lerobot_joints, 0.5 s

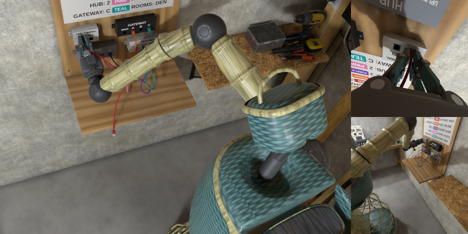R joints 115 -12 44 87 21 89 -46, 896 232 1158, 98 -8 19, 9 100 -1, 12. Torso joints 693. Base. Camera -175 522 2260, 45 -35 -82, -46 -88 12
{"j1.pos": 114.9, "j2.pos": -12.0, "j3.pos": 44.4, "j4.pos": 87.4, "j5.pos": 21.4, "j6.pos": 89.2, "j7.pos": -45.8, "grip.pos": 10, "t1.pos": 693.4, "forward.pos": 0.0, "left.pos": 0.0, "turn_left.pos": 0.0}

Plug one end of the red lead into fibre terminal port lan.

{"j1.pos": 115.0, "j2.pos": -11.9, "j3.pos": 44.4, "j4.pos": 87.8, "j5.pos": 21.5, "j6.pos": 89.5, "j7.pos": -45.7, "grip.pos": 24, "t1.pos": 693.4, "forward.pos": -0.2, "left.pos": 0.0, "turn_left.pos": 0.0}
